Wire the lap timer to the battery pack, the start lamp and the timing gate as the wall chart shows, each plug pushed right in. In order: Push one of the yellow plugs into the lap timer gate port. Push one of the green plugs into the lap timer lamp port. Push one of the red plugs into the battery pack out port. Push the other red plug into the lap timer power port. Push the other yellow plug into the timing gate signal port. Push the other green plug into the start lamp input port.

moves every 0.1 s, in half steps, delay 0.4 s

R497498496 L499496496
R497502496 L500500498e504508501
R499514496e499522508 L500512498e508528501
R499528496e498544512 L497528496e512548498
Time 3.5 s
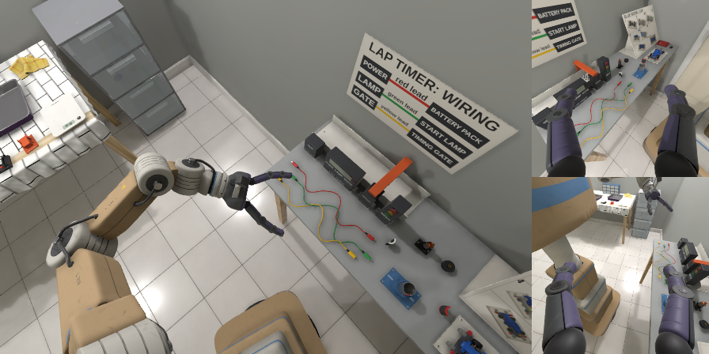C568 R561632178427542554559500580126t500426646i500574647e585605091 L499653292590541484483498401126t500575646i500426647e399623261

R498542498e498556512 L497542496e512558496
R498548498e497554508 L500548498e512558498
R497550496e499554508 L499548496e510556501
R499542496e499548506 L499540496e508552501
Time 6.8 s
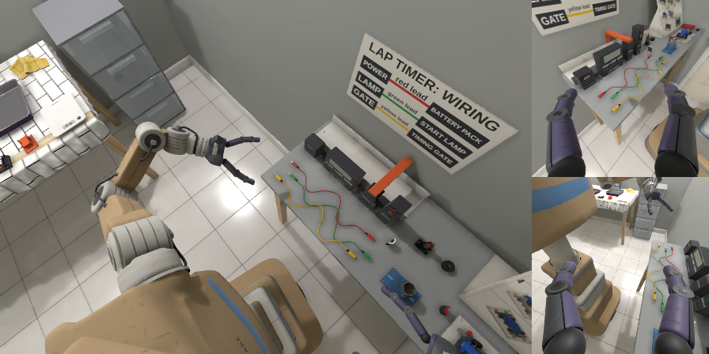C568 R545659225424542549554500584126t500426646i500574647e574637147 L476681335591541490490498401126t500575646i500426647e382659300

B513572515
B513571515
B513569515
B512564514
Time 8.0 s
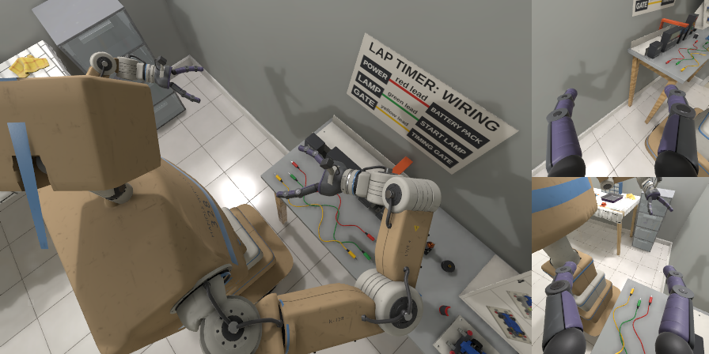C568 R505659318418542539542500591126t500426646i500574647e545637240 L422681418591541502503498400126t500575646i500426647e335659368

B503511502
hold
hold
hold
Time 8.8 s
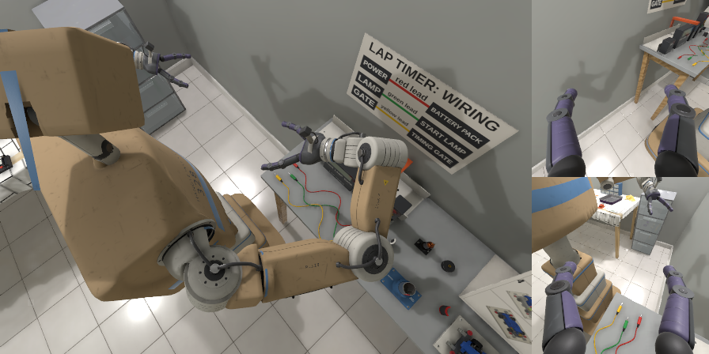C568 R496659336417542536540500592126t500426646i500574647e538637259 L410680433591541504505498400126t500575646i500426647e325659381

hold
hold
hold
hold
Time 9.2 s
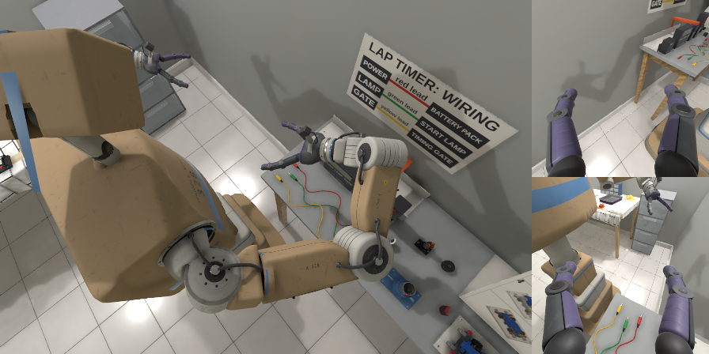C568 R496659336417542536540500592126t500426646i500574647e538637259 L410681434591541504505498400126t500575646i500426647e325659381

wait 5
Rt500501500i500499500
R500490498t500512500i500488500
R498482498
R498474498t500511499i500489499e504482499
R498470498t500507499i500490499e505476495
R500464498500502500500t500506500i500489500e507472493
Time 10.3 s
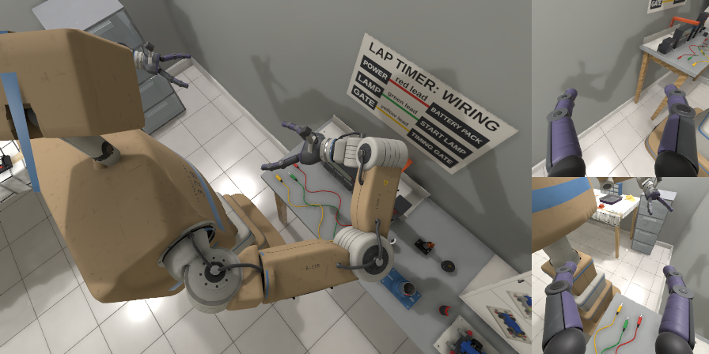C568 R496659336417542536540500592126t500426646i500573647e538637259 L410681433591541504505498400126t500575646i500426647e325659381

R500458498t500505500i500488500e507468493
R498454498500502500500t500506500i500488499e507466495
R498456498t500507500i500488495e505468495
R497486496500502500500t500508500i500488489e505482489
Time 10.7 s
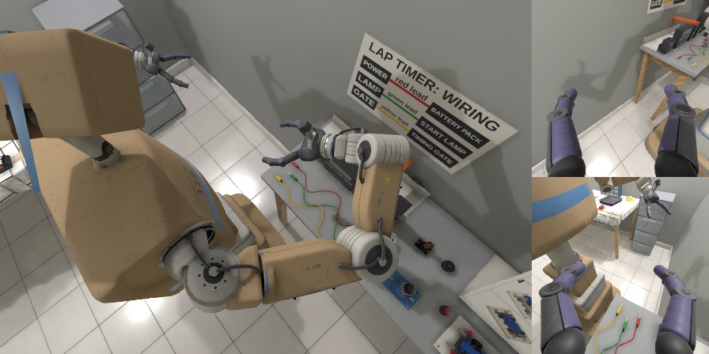C568 R495654336417542537540500592099t500441646i500557646e539634259 L410681433591541504505498400126t500575646i500426647e325659381

R497522496500504500500t500508500i500487485e501502482
R499550494t500508497i500489489
R499562494500502500500t500508493i500489494
R499568494t500508490i500490498
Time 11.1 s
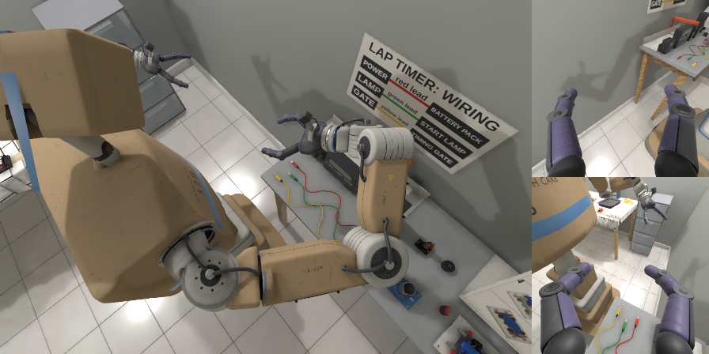C568 R495646337418542538541500591076t500449646i500542644e540627257 L410681433591541504505498400126t500575646i500426647e325659381

R499566496t500512487i500494499
R499566494500502498500t500511491i500495500
R499566494t500509494i500496500
R499566494t500506498i500497500
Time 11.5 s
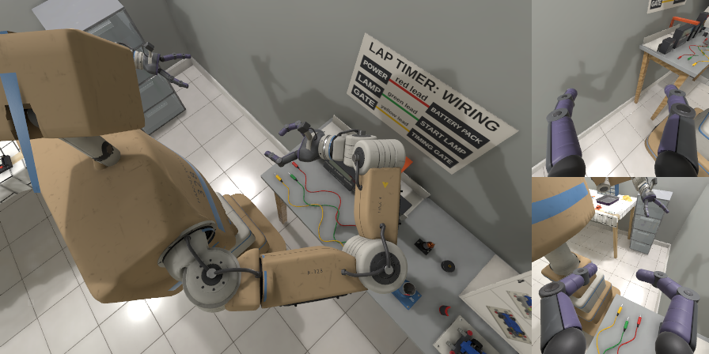C568 R495655336418543539543501590054t500458643i500529631e540630254 L410681433591541504505498400126t500575646i500426647e325659381

R499568496t500505499
R499564496t500506500
R499564496t500505500i500497499
R501566494500502498500t500507498i500492496
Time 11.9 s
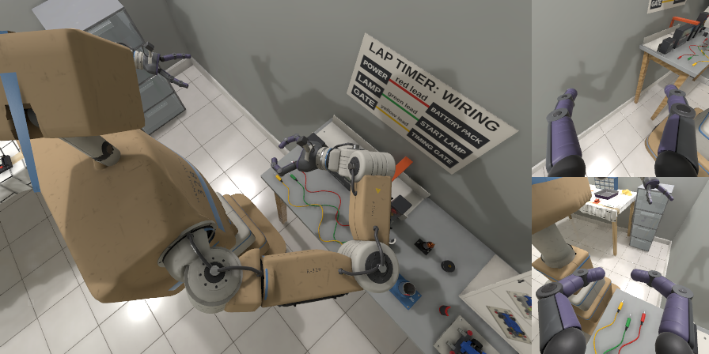C568 R495671336419543539544501590032t500472630i500521631e539636254 L410680433591541504505498400126t500575646i500426647e325659381

R501566494t500500499i500498499
R499564496t500500501i500502501
R499560496
R499556496t500500501
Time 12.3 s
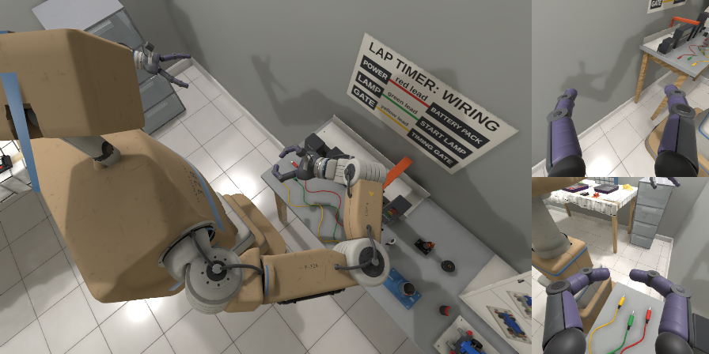C568 R495686335419543539544501590024t500478630i500519630e537642255 L410681434591541504505498400126t500575646i500426647e325659381

R499552496
R500548498
R500544498i500501500
R500540498
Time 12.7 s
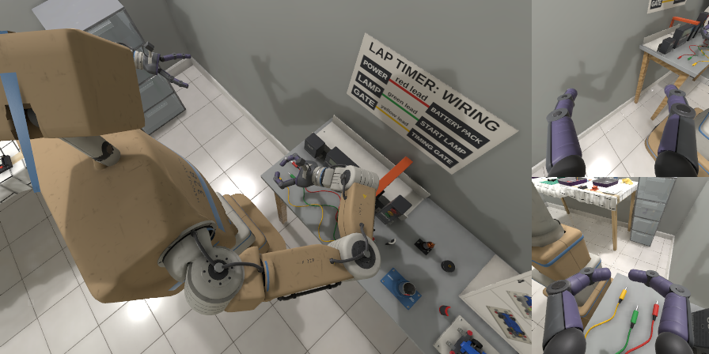C568 R495700335419543539544501590023t500479630i500519630e535647257 L410681433591541504505498400126t500575646i500426647e325659381

R499538496
R500534498
R500530498
R500526498
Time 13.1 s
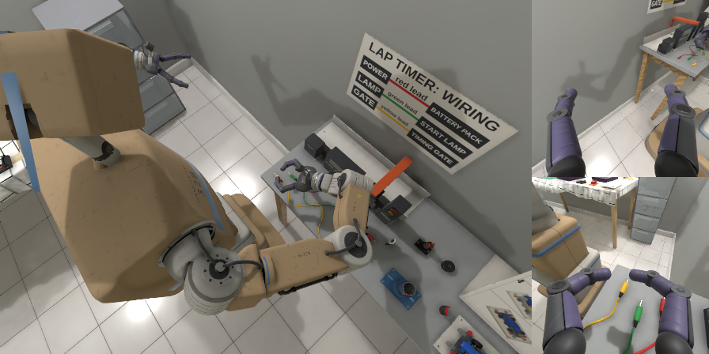C568 R495710335419543540544501590023t500479630i500520630e532650262 L410681434591541504505498400126t500575646i500426647e325659381

R499522496
R500518498
R500514498
R500506498
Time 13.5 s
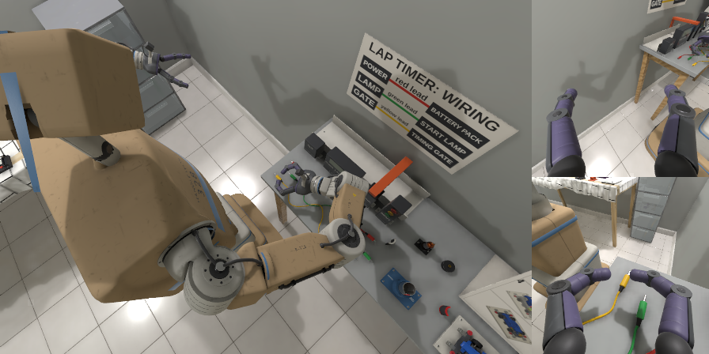C568 R495718335419544540544500590024t500479630i500520630e530653266 L410681434591541504505498400126t500575646i500426647e325659381

hold
hold
hold
hold
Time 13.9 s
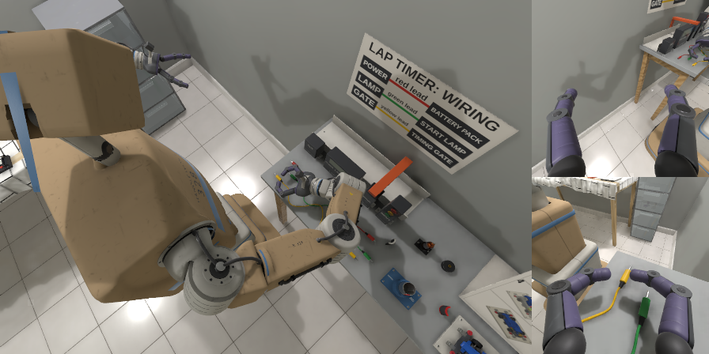C568 R495722335419544540544500590024t500479630i500520630e528654269 L410681433591541504505498400126t500575646i500426647e325659381

hold
R497496496
R497494494
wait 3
R493508509502500500500
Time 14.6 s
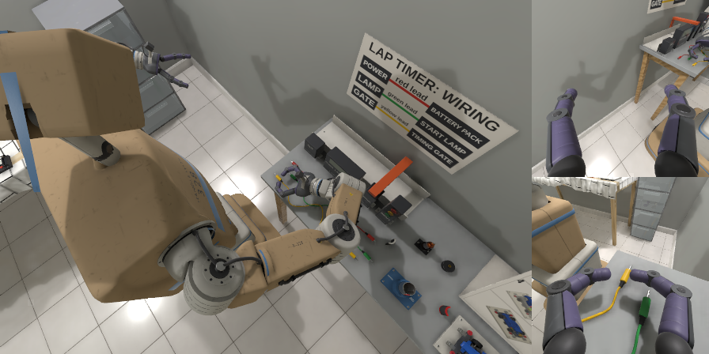C568 R495722335419544540544500590024t500479630i500520630e528654269 L410681434591541504505498400126t500575646i500426647e325659381

R490520518
R492526515
R495528507
R498524500
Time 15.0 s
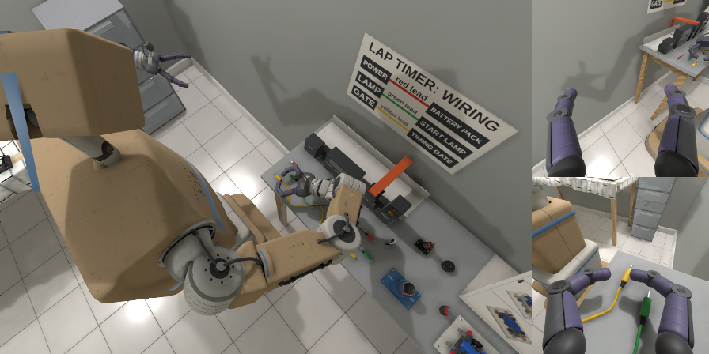C568 R495722335419544540544500590024t500479630i500520630e528654268 L410681433591541504505498400126t500575646i500426647e325659381

R500518498
R500508498
hold
Rt500505500i500495500
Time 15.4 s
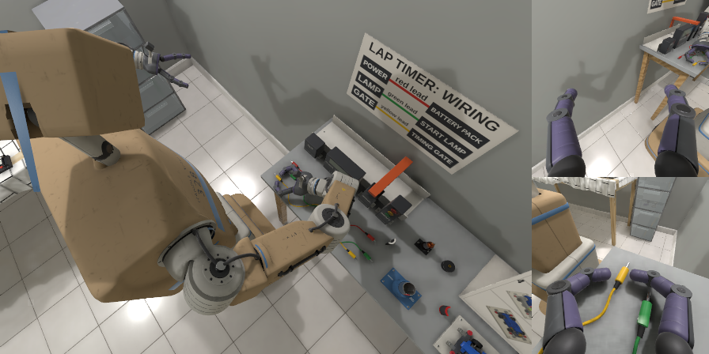C568 R493727338419543540544500590024t500479630i500520630e524656275 L410681434591541504505498400126t500575646i500426647e325659381

hold
hold
Ri500495500
Rt500503500i500495500
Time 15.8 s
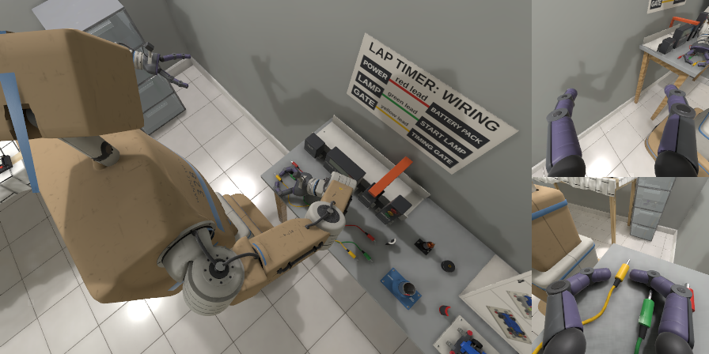C568 R493729338419543540544500590024t500479630i500520630e522657277 L410681433591541504505498400126t500575646i500426647e325659381

Rt500498500i500495500
Ri500495500
Ri500495500
Rt500499501i500495500
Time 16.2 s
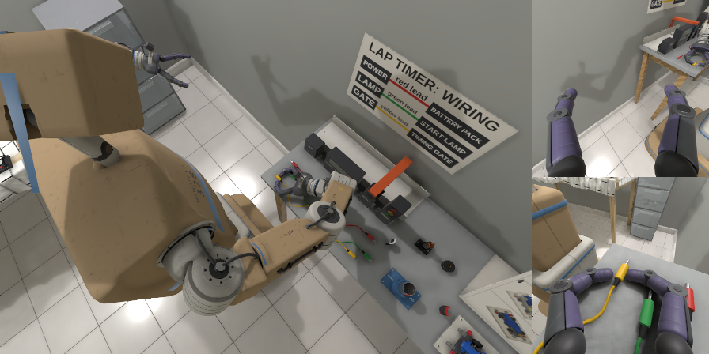C568 R493729338419543540544500590016t500483630i500515630e522657277 L410681433591541504505498400126t500575646i500426647e325659381

Ri500495500
Rt500501501i500499500
Rt500508497i500490494
Rt500514493i500481486
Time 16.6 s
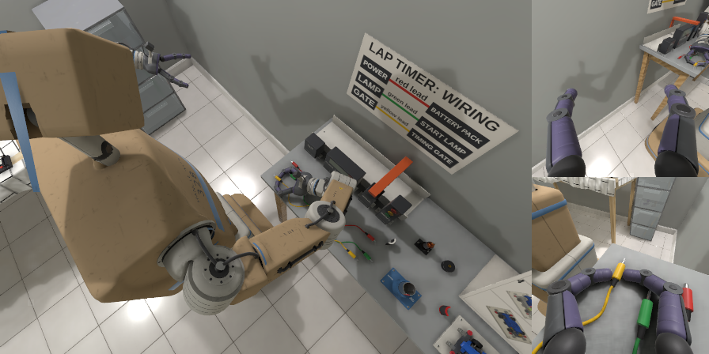C568 R494729338419544540544500590012t500481629i500510630e522657277 L410681434591541504505498400126t500575646i500426647e325659381

Rt500518489i500475480
Rt500516491i500477481
Rt500517490i500475480
hold
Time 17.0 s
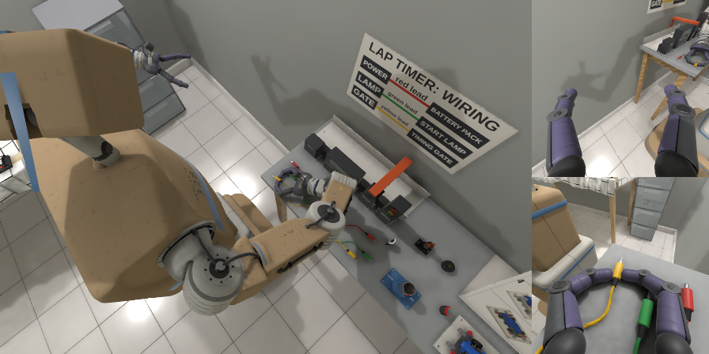C568 R493729338419544540544500590007t500483629i500507630e522657277 L410681433591541504505498400126t500575646i500426647e325659381

hold
hold
R503482495e515492480
R509460493500502500500e531484459
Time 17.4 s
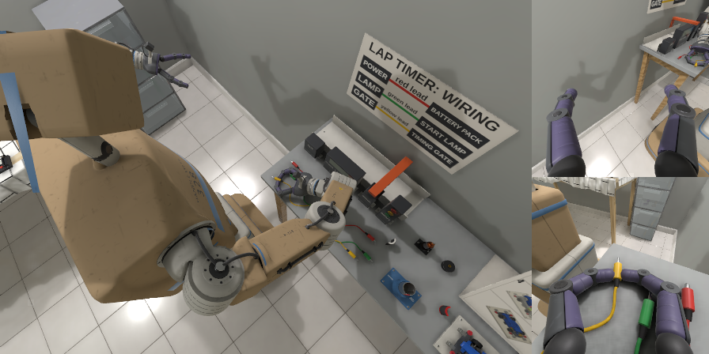C568 R493729338419544540544500590006t500485628i500508630e522657277 L410681433591541504505498400126t500575646i500426647e325659381

R520444487500512502500t500515491i500476481
R531442479500520502500t500516490i500475480
R537448475502530500500t500514492i500477483
R539458474502536500500t500512493i500479485
R541468474500538502500t500514492i500477482
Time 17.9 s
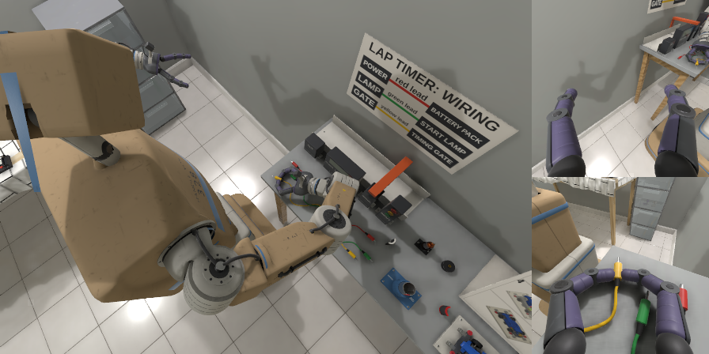C568 R494726338420544541545500589006t500485629i500508631e526655273 L410681434591541504505498400126t500575646i500426647e325659381

R543474476500540502500t500516490i500475479
R541478476502538502500t500517489i500474478
R539482474502538502500
R537486475502540502500
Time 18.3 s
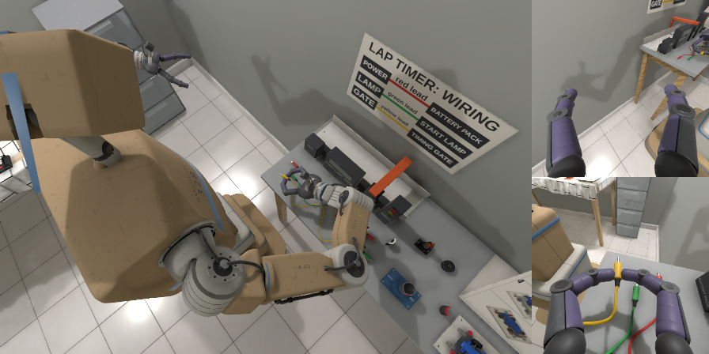C568 R502715334430544556562499578006t500485629i500508631e530656250 L410680433591541504505498400126t500575646i500426647e325659381

R535490477502540500500
R535494479502540500500
R535496479502540500500
R533496479502540500500e477492453
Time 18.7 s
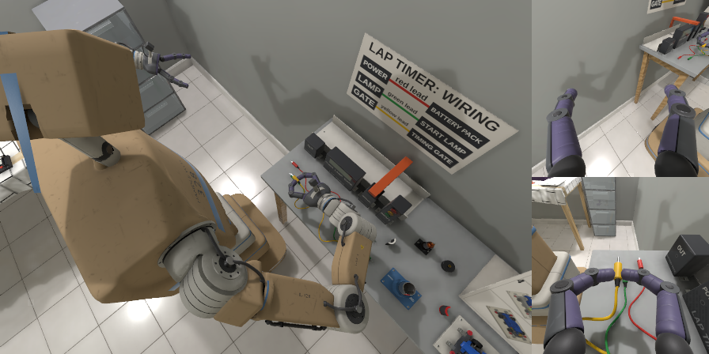C568 R512711330448544573582500558006t500485629i500508631e528658231 L410681433591541504505498400126t500575646i500426647e325659381

R531498479502538500500
R531502479500538500500
R530504482500540500500
R530504482502540500500
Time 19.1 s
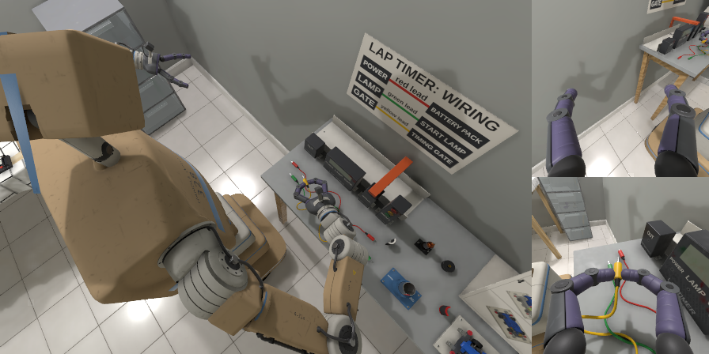C568 R519710327469544584594500535006t500485629i500508631e522658217 L410680433591541504505498400126t500575646i500426647e325659381

R526506484502540500500
R526508486500540500500
R525508488500540500500
R525510488502540500500
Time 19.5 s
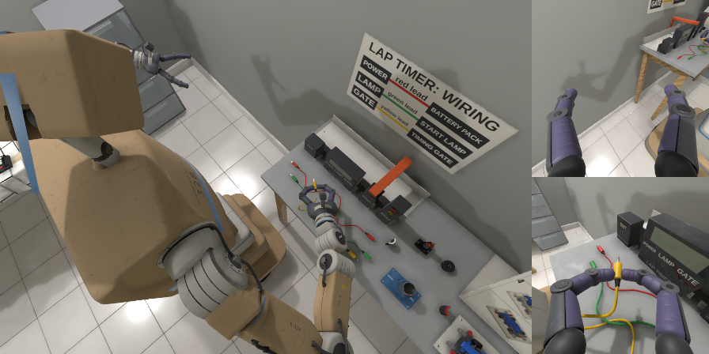C568 R527710323493544590600500507006t500485629i500508631e517657209 L410681433591541504505498400126t500575646i500426647e325659381

R525510488502540500500
R523512491500540498500
R521514493500540498500
R520514495500540500500
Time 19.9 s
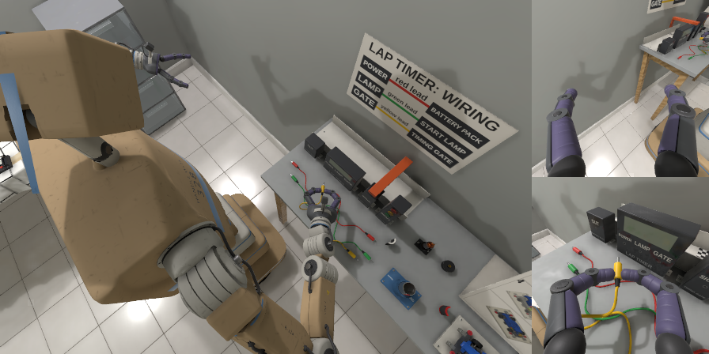C568 R535712320522544587597500475006t500485629i500508631e511661206 L410680433591541504505498400126t500575646i500426647e325659381

R520514499500540500500
R520516501500540500500e449556554
R521516503500538498500e452552561
R519514507500526498500
